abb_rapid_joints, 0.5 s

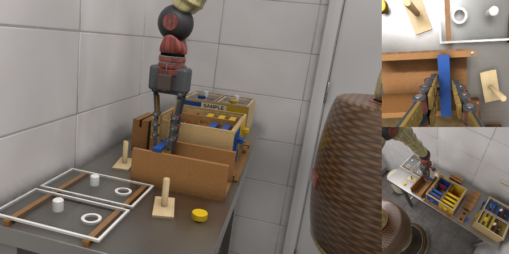R joints 6 24 37 93 0 26 -90, 558 -54 99, 0 0 -100, 99 -11 0, 23. Torso joints 388. Base. Camera 384 802 349, 13 -96 -24, -98 -15 11
MoveAbsJ [6.0,23.7,36.8,93.4,0.4,25.7,-90.0], vmax, fine, tool0;
g_MoveTo 23.5;
Set_torso [388.4];
Set_base [0.0,0.0,0.0];

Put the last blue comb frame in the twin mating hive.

MoveAbsJ [6.0,23.6,36.8,93.4,0.4,25.7,-90.0], vmax, fine, tool0;
g_MoveTo 12.5;
